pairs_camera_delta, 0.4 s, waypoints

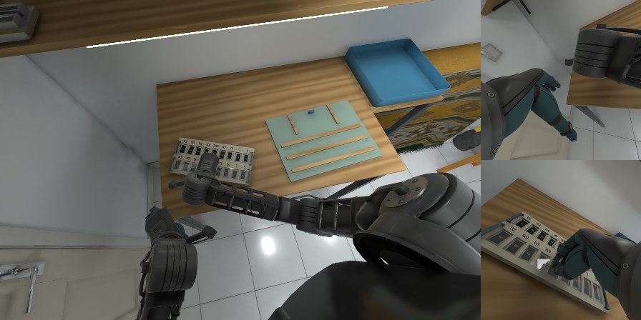R -123 33 769, -1 28 96, 16 -95 28, 7, tips 16 35 124, 24 58 126, 6 58 126, -10 43 58. L -181 185 549, 0 41 91, 71 65 -29, 96, tips 15 12 123, 21 -106 124, 4 -106 125, -13 -107 122. Base. Head -45 66. Camera 756, 0 -41 -91

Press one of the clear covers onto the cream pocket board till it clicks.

R: position x=+1 y=-1 z=+5 rotation rx=-5.5 ry=-0.8 rz=+0.4 grip=-7 thumb thumb_x=+1 thumb_y=+5 thumb_z=-2 index index_x=-1 index_y=-3 index_z=-1 middle middle_x=+0 middle_y=-3 middle_z=-2 ring ring_x=+0 ring_y=+0 ring_z=-1 | L: position x=+0 y=+0 z=+0 | base forward=+0 left=+0 turn_left=+0.0 | head pan=+0.1 tilt=+0.0
